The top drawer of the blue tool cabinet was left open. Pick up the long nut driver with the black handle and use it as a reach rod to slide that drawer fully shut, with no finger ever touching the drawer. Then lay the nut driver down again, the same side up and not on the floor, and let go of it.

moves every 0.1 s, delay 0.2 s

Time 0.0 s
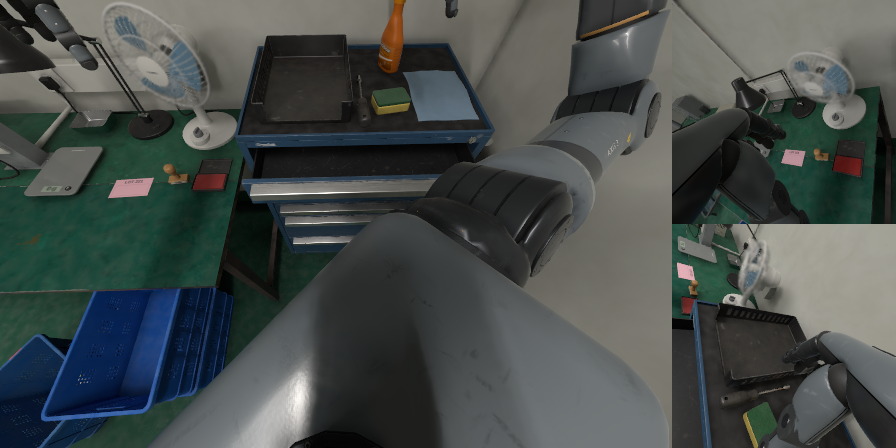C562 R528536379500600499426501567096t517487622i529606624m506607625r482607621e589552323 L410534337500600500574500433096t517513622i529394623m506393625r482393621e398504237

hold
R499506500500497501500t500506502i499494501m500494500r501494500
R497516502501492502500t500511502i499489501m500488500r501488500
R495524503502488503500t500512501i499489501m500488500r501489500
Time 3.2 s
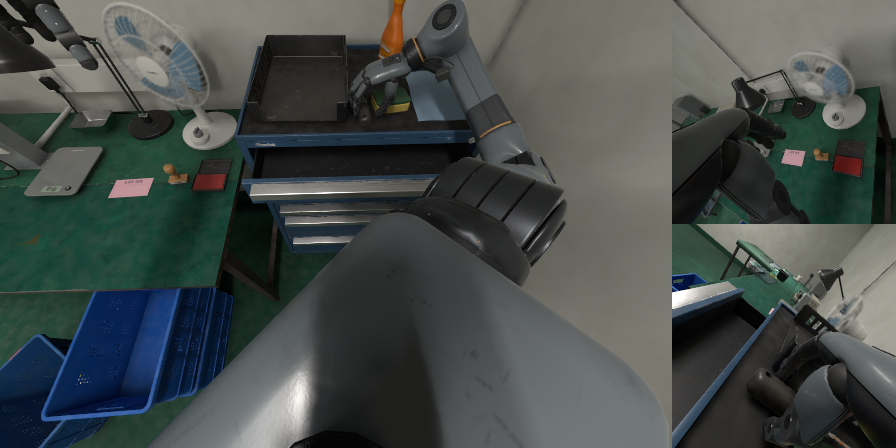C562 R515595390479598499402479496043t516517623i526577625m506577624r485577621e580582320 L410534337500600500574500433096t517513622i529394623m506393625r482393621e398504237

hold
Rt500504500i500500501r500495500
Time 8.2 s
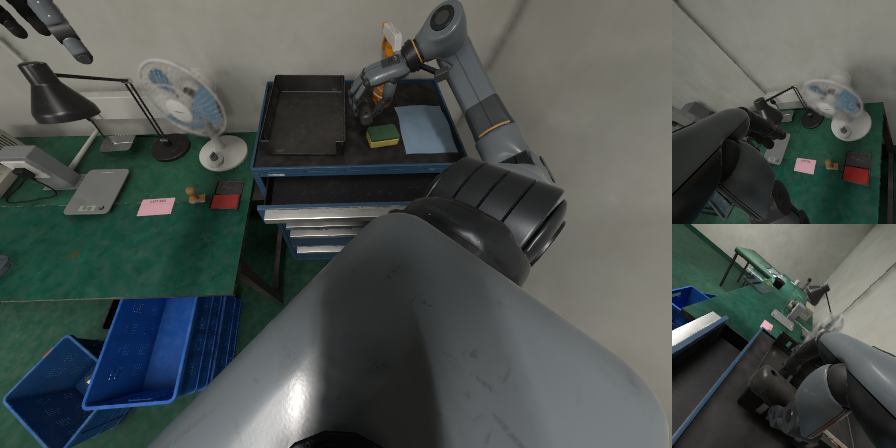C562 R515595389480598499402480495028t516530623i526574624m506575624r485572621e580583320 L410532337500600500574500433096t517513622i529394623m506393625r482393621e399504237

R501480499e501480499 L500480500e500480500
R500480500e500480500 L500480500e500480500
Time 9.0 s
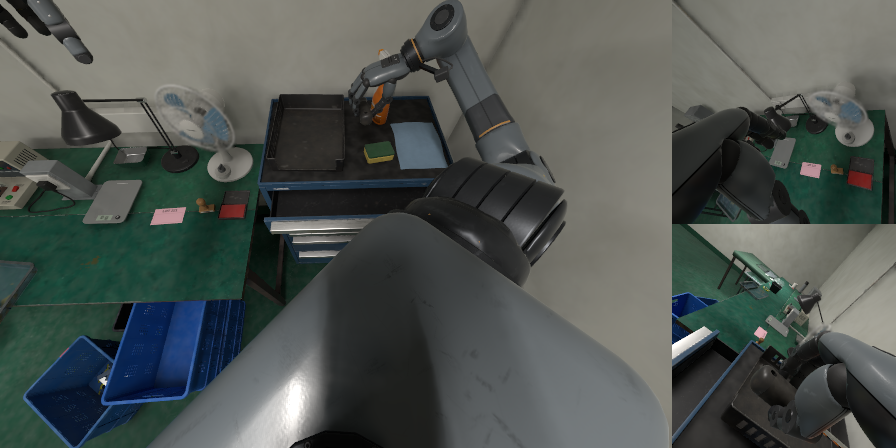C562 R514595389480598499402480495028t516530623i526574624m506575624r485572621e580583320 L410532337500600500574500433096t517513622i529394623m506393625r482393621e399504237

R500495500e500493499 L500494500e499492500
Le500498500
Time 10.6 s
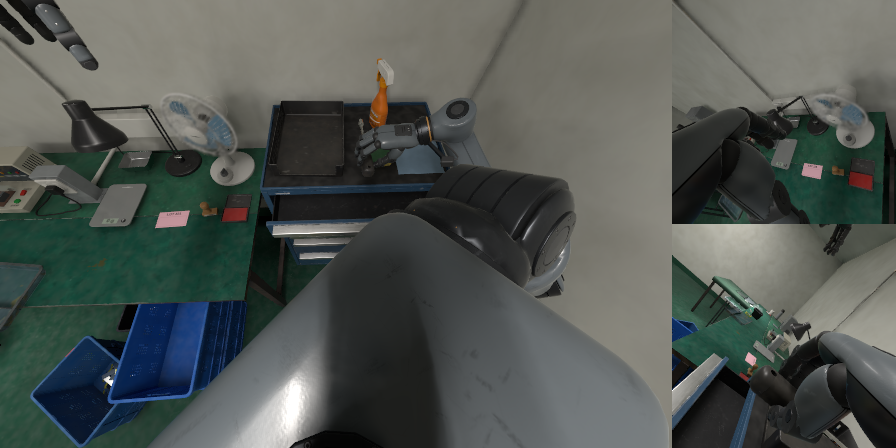C562 R517615359452588506412452496028t517530623i526574624m506575624r485571621e581599282 L410534337500600500574500433096t517513622i529394623m506393625r482393621e398504237

R504527453502500511500e496488450
R504527454502500511500e497483454
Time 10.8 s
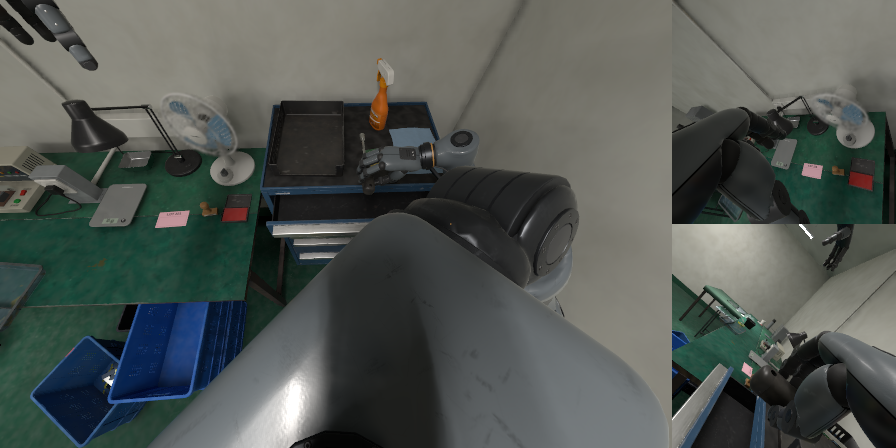C562 R517621349444582508417444496028t517530623i526574624m506575624r485571621e577602268 L410534337500600500574500433096t517513622i529394623m506393625r482393621e398504237

R504527453501500511500e488487458
R504527452501501510500e481491462
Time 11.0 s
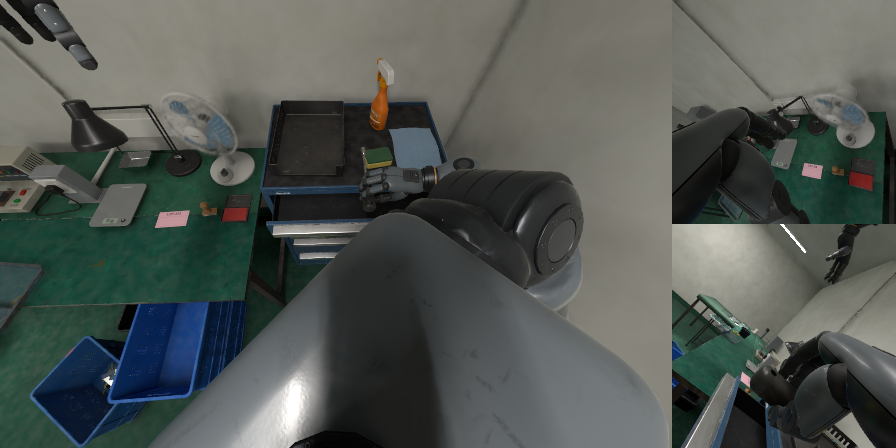C562 R518626338437577509422437496028t517530623i526574624m506575624r485571621e576599256 L410534337500600500574500433096t517513622i529394623m506393625r482393621e398504237

R503525452501500508500e482490466
R502524452500499508500e494484474
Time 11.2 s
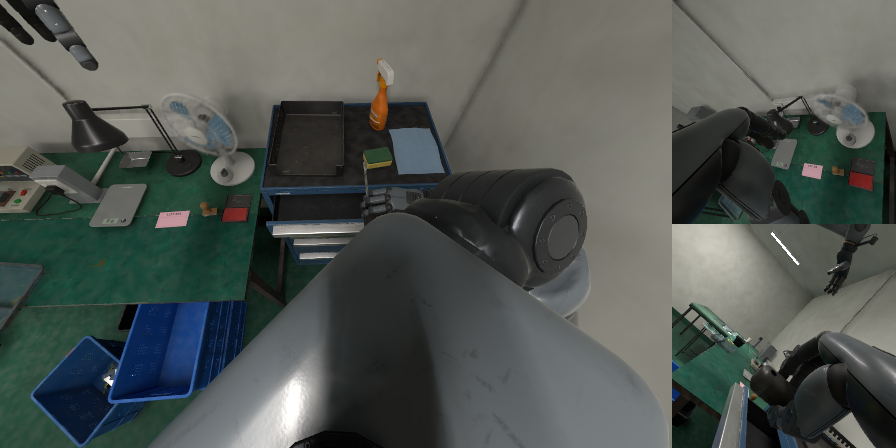C562 R519632328431571511428431496028t517530623i526574624m506575624r485571621e573596247 L410534337500600500574500433096t517513622i529394623m506393625r482393621e398504237

R502523452500499507500e506478480
R503523452500499506500e509477484
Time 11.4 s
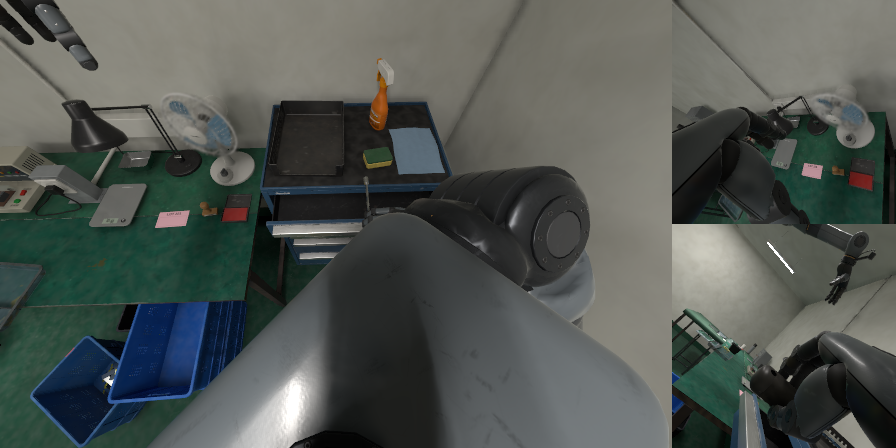C562 R519639315425565511434425496028t517530623i526574624m506575624r485571621e569592236 L410534337500600500574500433096t517513622i529394623m506393625r482393621e399504237

R504523452500499506500e505482487
R504523453500500506500e499488489
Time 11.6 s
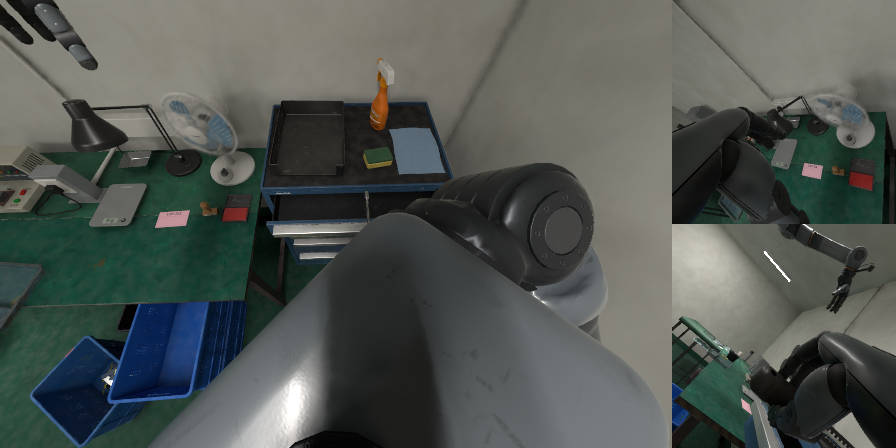C562 R520642307423563511437423496028t517530623i526574624m506575624r485571621e570589234 L410534337500600500574500433096t517513622i529394623m506393625r482393621e399504237

R502526456500500505500e504492496
R501530462500499504500e513496508
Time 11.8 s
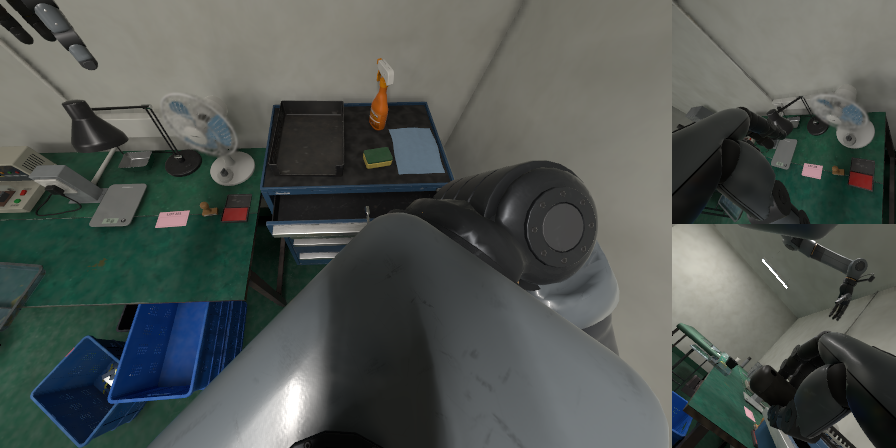C562 R520648297420559511441420496028t517530623i526574624m506575624r485571621e570585231 L410534337500600500574500433096t517513622i529394623m506393625r482393621e398504237

R501536474500499503500e518505520
R501540488500499502500e517513529
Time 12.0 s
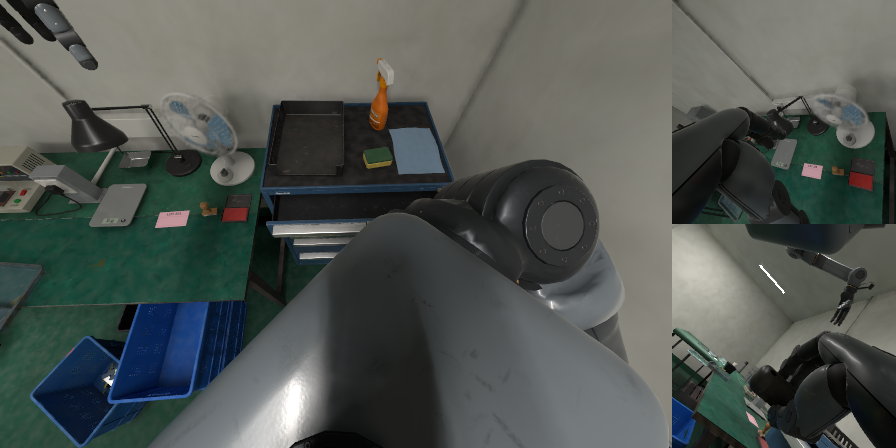C562 R521653287418556512444417496028t517530623i526574624m506575624r485571621e571583230 L410534337500600500574500433096t517513622i529394623m506393625r482393621e398504237

R501540498e512519534
R501536506e507520533
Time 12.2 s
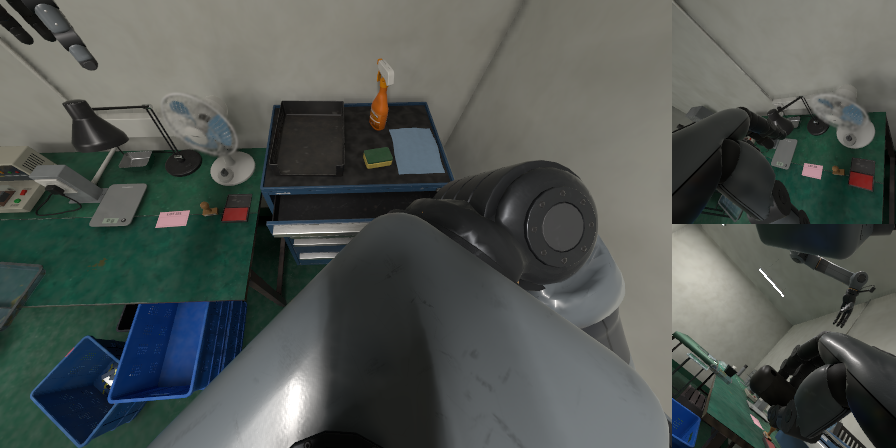C562 R521662282416553511446416496028t517530623i526574624m506575624r485571621e575584234 L410534337500600500574500433096t517513622i529394623m506393625r482393621e399504237

R500524514500500499500e503517526
R499512521
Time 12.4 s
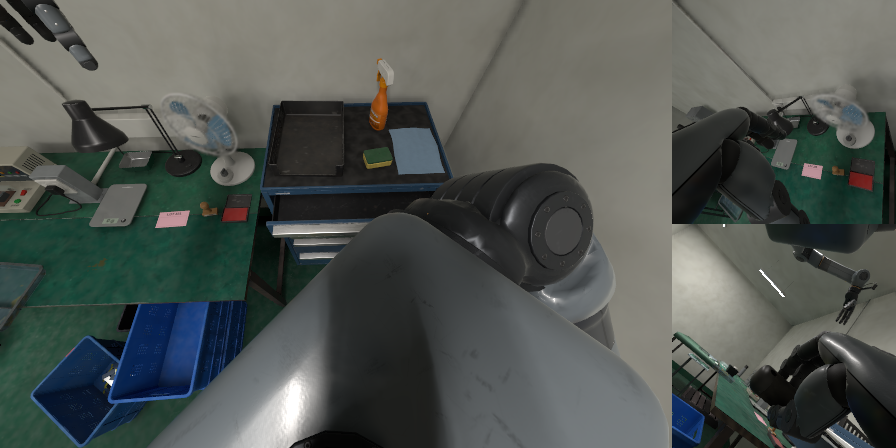C562 R521671282416553511447416496028t517530623i526574624m506575624r485571621e577589241 L410534337500600500574500433096t517513622i529394623m506393625r482393621e398504237

R498504522t502530487i499483496
R499500519
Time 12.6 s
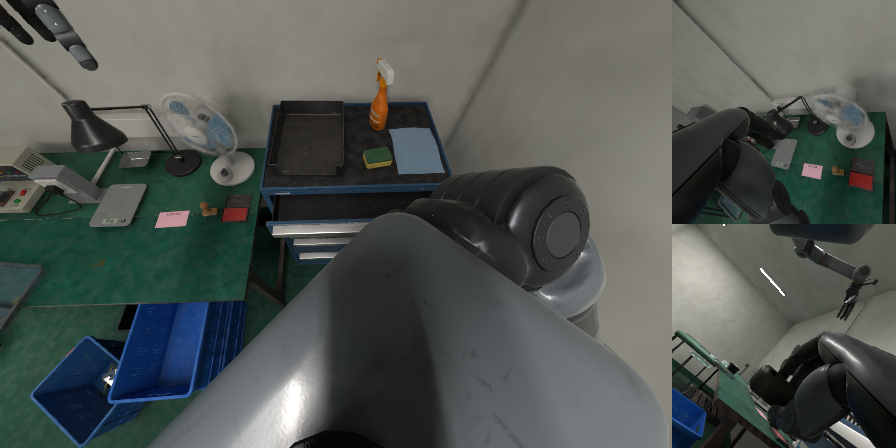C562 R521675286416553511446416496028t517530623i526574624m506575624r485571621e578593247 L410534337500600500574500433096t517513622i529394623m506393625r482393621e398504237

R500499511
R500499504
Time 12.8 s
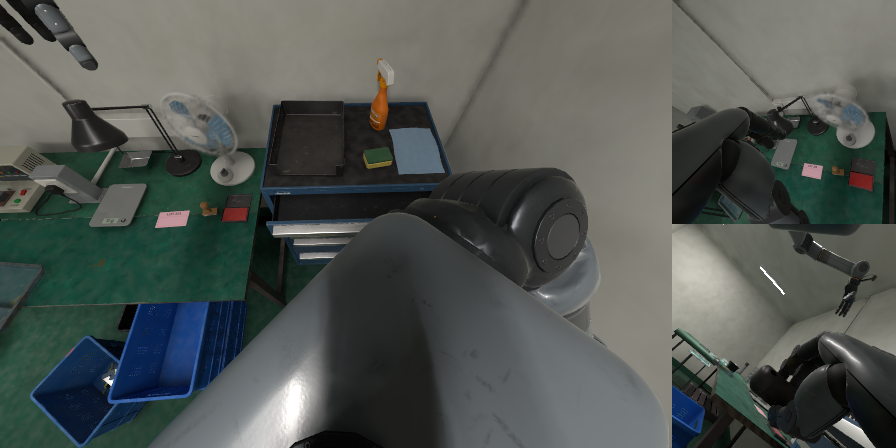C562 R521676291416554510446416496028t517530623i526574624m506575624r485571621e578595251 L410534337500600500574500433096t517513622i529394623m506393625r482393621e398504237

hold
hold
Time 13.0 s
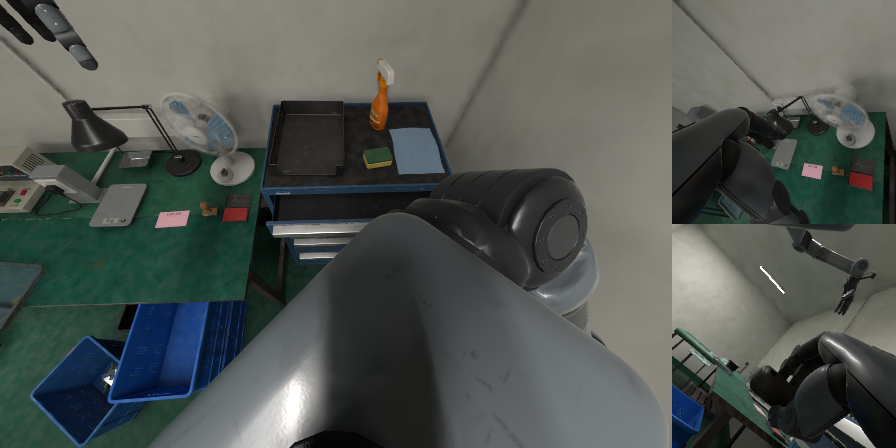C562 R521676292416554510446416496028t516530623i526574624m506575624r485571621e578595252 L410534337500600500574500433096t517513622i529394623m506393625r482393621e398504237

hold
hold
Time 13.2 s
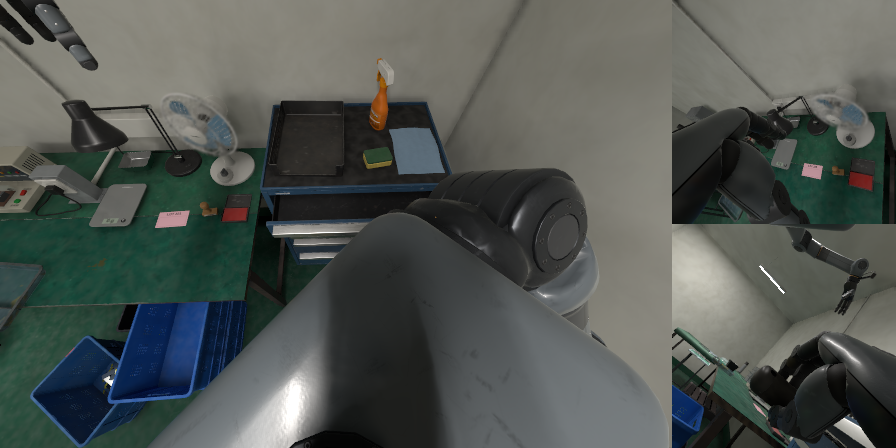C562 R521676293416554511446416496028t516530623i526574624m506575624r485571621e578595252 L410534337500600500574500433096t517513622i529394623m506393625r482393621e398504237

R500500504
R500500509
R500500512
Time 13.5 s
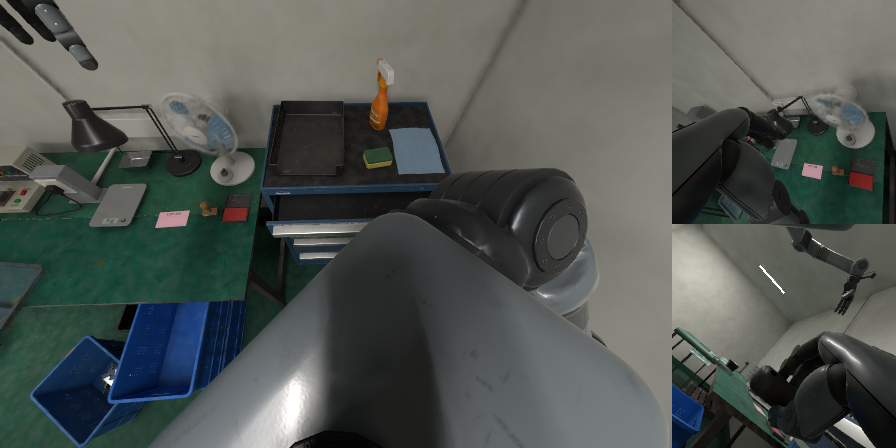C562 R521676293416554511446416496028t516530623i526574624m506575624r485571621e578595252 L410534337500600500574500433096t517513622i529394623m506393625r482393621e398504237

R499500513
R499499519
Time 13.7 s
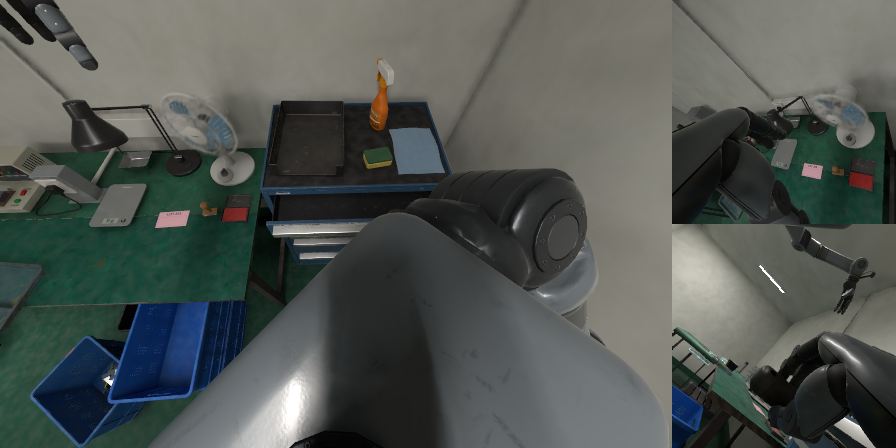C562 R520676295416554511446416496028t516530623i526574624m506575624r485571621e578596253 L410534337500600500574500433096t517513622i529394623m506393625r482393621e398504237

R499499524
R499500528
